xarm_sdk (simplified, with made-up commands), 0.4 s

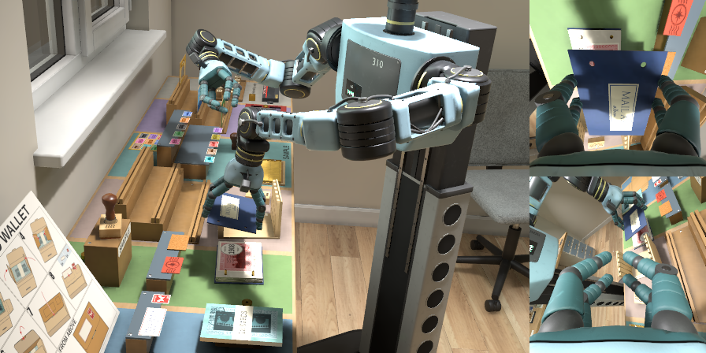R 326 -304 281, 6 89 -45, 67 -37 -64, 14, tips 18 -15 131, 19 15 131, -19 15 131, -19 -15 131. L 432 -15 129, 18 -10 -98, 88 -43 21, 103, tips 19 59 131, 19 -60 132, -19 -61 131, -19 59 132. Base. Camera 959 1081 795, -44 -79 -42, -89 46 6
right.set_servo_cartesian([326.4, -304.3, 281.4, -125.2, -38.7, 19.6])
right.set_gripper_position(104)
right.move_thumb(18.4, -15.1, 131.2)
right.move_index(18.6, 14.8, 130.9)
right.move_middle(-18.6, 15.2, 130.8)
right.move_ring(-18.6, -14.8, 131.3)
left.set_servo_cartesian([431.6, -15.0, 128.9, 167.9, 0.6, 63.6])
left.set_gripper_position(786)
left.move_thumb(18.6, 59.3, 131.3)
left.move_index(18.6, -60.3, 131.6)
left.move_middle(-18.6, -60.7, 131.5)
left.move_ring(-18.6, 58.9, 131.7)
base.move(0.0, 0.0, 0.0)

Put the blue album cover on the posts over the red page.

right.set_servo_cartesian([322.8, -305.8, 281.5, -125.1, -38.4, 20.0])
right.move_thumb(18.4, -15.6, 130.3)
right.move_index(18.6, 14.7, 131.0)
right.move_middle(-18.6, 15.0, 130.7)
right.move_ring(-18.6, -15.2, 131.4)
left.set_servo_cartesian([422.7, 8.7, 67.9, 179.9, 0.3, 64.1])
left.set_gripper_position(672)
left.move_thumb(18.6, 47.7, 133.5)
left.move_index(18.6, -41.9, 134.8)
left.move_middle(-18.6, -41.9, 134.7)
left.move_ring(-18.6, 40.3, 134.6)
base.move(-0.1, 0.1, 0.0)
